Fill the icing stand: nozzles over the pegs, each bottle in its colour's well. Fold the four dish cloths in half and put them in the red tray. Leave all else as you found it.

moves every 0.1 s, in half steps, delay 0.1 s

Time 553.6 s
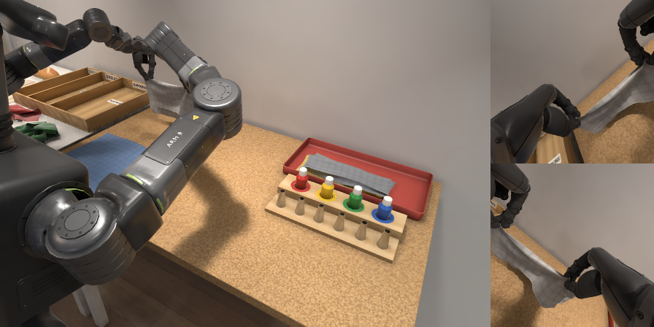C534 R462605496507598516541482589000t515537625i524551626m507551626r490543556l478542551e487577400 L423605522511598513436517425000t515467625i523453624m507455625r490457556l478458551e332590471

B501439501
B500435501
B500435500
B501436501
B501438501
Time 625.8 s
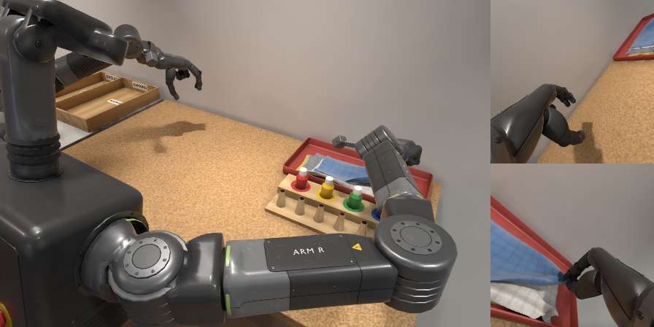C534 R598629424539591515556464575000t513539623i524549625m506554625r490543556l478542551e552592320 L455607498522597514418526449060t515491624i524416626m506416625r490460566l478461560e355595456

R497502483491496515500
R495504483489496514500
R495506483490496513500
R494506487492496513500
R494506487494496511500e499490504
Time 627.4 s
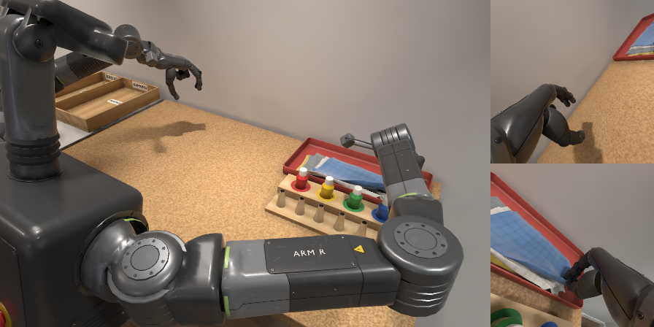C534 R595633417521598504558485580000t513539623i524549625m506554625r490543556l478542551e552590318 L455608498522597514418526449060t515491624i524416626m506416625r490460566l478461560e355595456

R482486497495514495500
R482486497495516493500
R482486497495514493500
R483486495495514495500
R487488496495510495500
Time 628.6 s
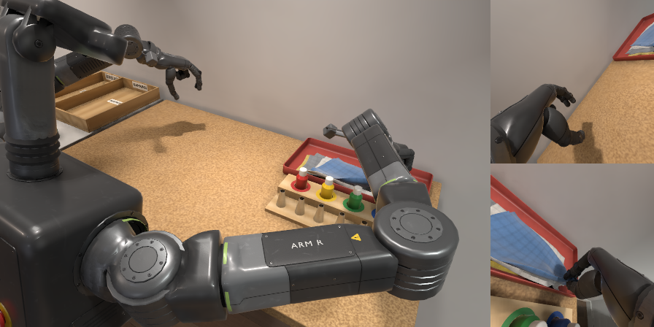C534 R589629415528596493570484570000t513539623i524549625m506554625r490543556l478542551e552587321 L455608498522597514418526449060t515491624i524416626m506416625r490460566l478461560e355595456

R501490506
R502484511500494500500
R504482515500492500500
R505478517502490500500
R505478519502488500500
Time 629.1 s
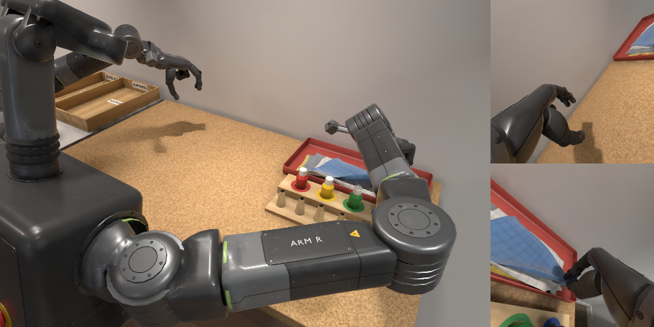C534 R590626418528596494567485573000t513539623i524549625m506554625r490543556l478542551e552586323 L455608498522597514418526449060t515491624i524416626m506416625r490460566l478461560e355595456

R507478521500486500500
R507480521500484500500e497490518
R509480522500484500500
R509482522500484500500
R508482524502484500500
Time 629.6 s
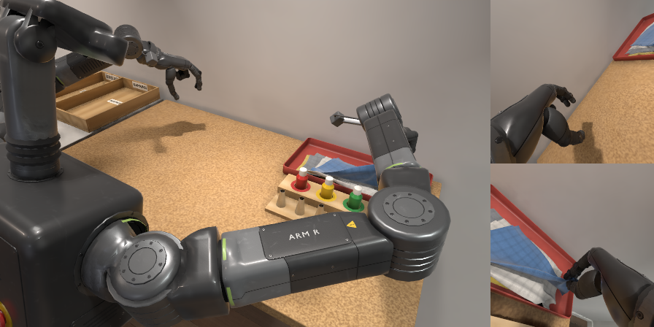C534 R593622424528596498556485581000t513539623i524549625m506554625r490543556l478542551e551584326 L455608498522597514418526449060t515491624i524416626m506416625r490460566l478461560e355595456

R509486522502486498500
R511488522500486498500
R510488524500486500500
R509488522500488500500
R509490520500492500500
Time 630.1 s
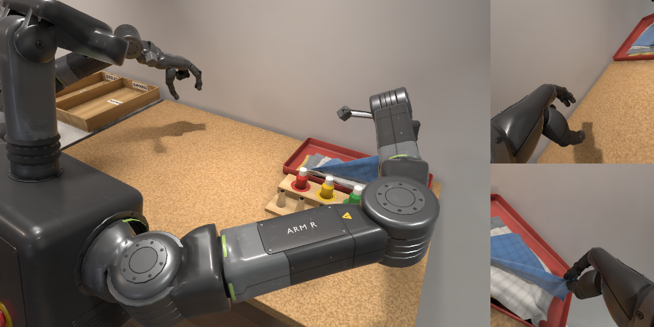C534 R596619430528596502545485588000t513539623i524549625m506554625r490543556l478542551e550584332 L455607498522597514418526449060t515491624i524416626m506416625r490460566l478461560e355595456

R508492515502494500500
R504494511
R501496504500498498500
hold
hold
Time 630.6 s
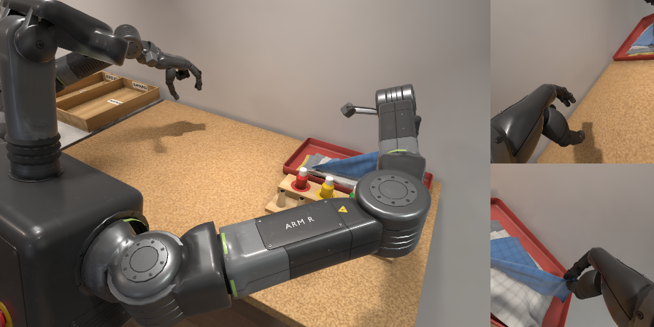C534 R597618434529596504542484590000t513539623i524549625m506554625r490543556l478542551e549585336 L455608498522597514418526449060t515491624i524416626m506416625r490460566l478461560e355595456

R502498502500498500500
R503500509500494502500
R504504515501488504500
R505504517501486504500
R507504517502482502500
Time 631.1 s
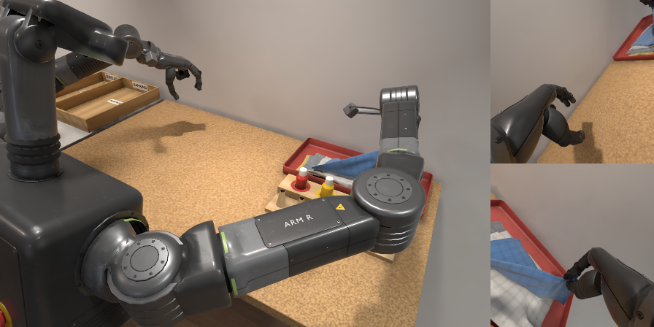C534 R598619436527596505537485592000t513539623i524549625m506554625r490543556l478542551e549585338 L455608498522597514418526448060t515491624i524416626m506416625r490460566l478461560e355595456

R507506519502480502500
R507506519503478505500
R507504521501478504500
R509502520501480504500
R505504519502484502500
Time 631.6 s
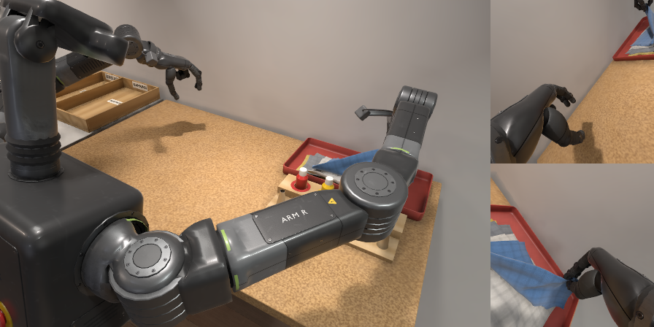C534 R600620442522597511520485597000t513539623i524549625m506554625r490543556l478542551e547589347 L455608498522597514418526449060t515491624i524416626m506416625r490460566l478461560e355595456

R504504515502488500500
R502504511500492500500
R499502504500496500500
hold
R499496496500500500500
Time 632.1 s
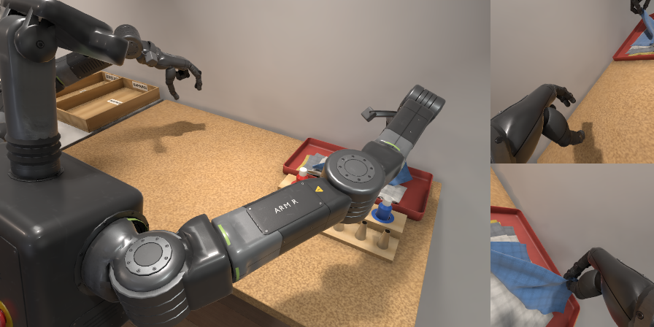C534 R601622446519597513512485598000t513539623i524549625m506554625r490543556l478542551e542590357 L455608498522597514418526449060t515491624i524416626m506416625r490460566l478461560e355595456

hold
hold
hold
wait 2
R494498497
hold
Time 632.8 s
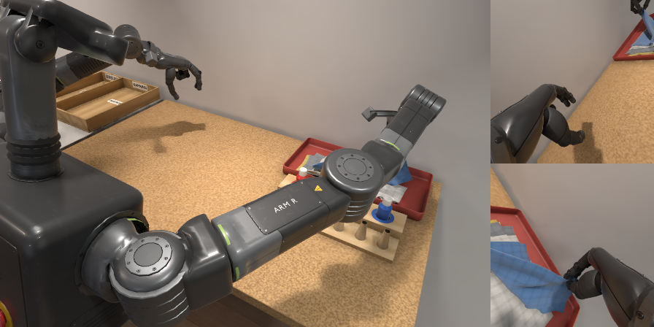C534 R602622446519597513512485598000t513539623i524549625m506554625r490543556l478542551e541589358 L455608498522597514418526448060t515491624i524416626m506416625r490460566l478461560e355595456

hold
hold
R495496491502502502500
R492494485
R491492478503504505500
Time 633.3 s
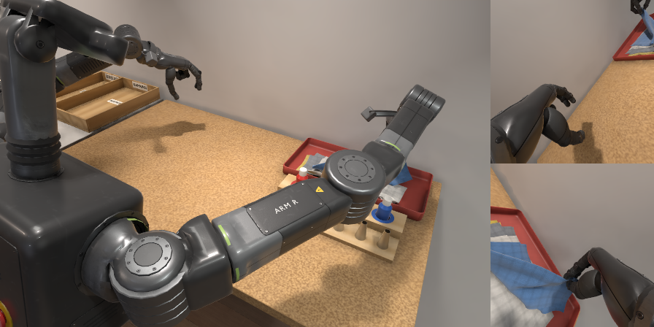C534 R601622445519597513512484598000t513539623i524549625m506554625r490543556l478542551e542590356 L455608498522597514418526448060t515491624i524416626m506416625r490460566l478461560e355595456

R490490476505506507500
R490490474507510509500e518496454
R488492472507510509500
R488490472507508509500
R490492474505508507500
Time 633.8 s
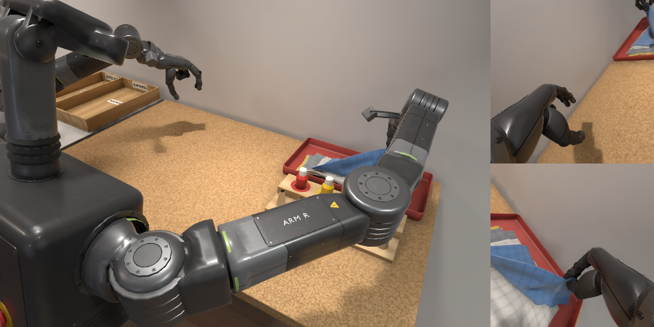C534 R599620440514598516520481596000t513539623i524549625m506554625r490543556l478542551e548589344 L455607498522597514418526449060t515491624i524416626m506416625r490460566l478461560e355595456

R491492480503506505500
R492494485503504505500
R493494491
hold
hold
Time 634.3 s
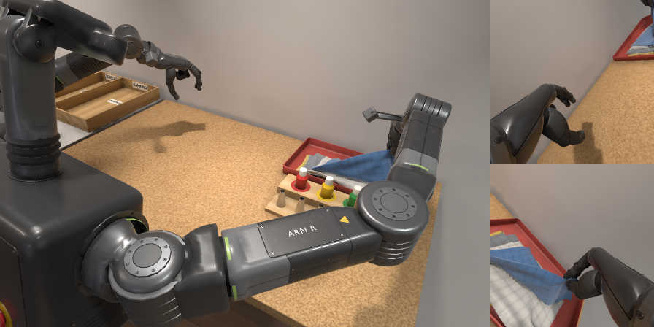C534 R597619435510598519525479594000t513539623i524549625m506554625r490543556l478542551e550590336 L455608498522597514418526449060t515491624i524416626m506416625r490460566l478461560e355595456

hold
hold
hold
R500496500
hold
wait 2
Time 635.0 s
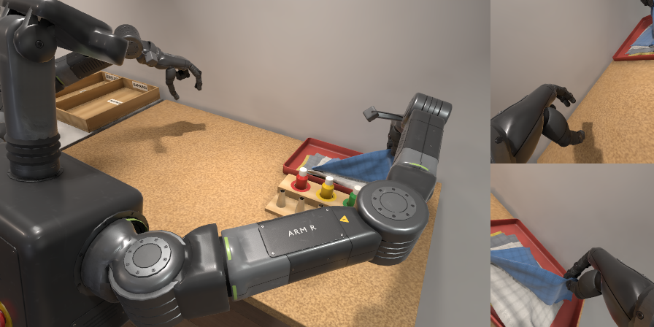C534 R597619436510598519525479595000t513539623i524549625m506554625r490543556l478542551e550590337 L455608498522597514418526449060t515491624i524416626m506416625r490460566l478461560e355595456

hold
R496498499 B500499500
R494498501 B500498500
R492498501 B500497500
R489498502 B500495500
R489496504 B500494500
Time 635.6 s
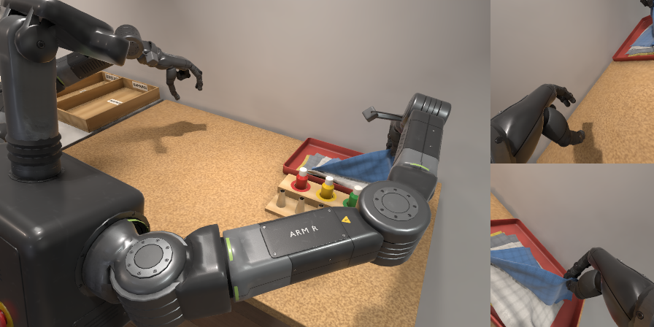C534 R597619436510598519525479595000t513539623i524549625m506554625r490543556l478542551e550590336 L456608498522597514418526449060t515491624i524416626m506416625r490460566l478461560e355595456

R487496506 B500493500
R485498508 B500493500
R482498509 B500492500
R480498509 B500491500
R478496511 B500489500
